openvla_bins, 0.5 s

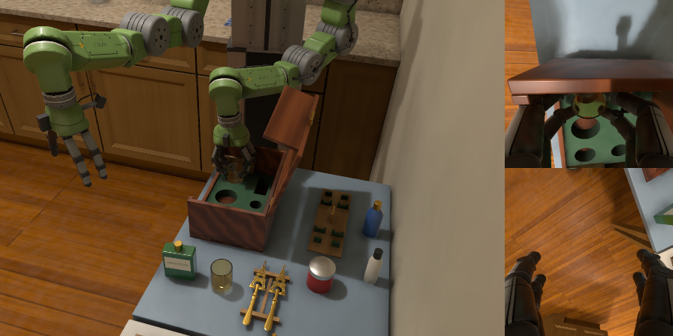R -385 -13 933, -3 79 61, 72 44 -54, 126, tips 18 -74 147, 18 74 147, -18 74 147, -18 -74 147. L -48 2 1183, 7 81 58, 97 9 -24, 29, tips 19 22 146, 18 -23 146, -18 -22 146, -18 22 146. Base. Camera 1570, 3 -79 -61

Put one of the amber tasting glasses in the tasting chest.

128 128 128 128 128 128 255 128 128 128 128 128 128 128 128 128 128 128 128 128 127 127 128 128 128 72 129 137 130 127 116 131 127 117 131 127 140 131 128 128 128
